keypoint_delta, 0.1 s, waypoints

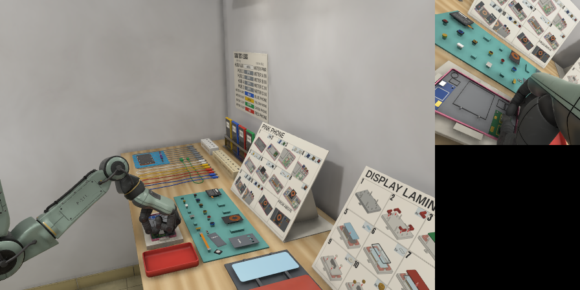R -204 583 981, -4 100 -3, 99 5 15, 1, tips 22 41 129, 24 71 131, 8 52 83, -13 50 73. Camera 603, -2 29 96, 100 5 0

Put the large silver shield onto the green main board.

R494501496518501509509499509t500502499i500498499m500500500r500500500
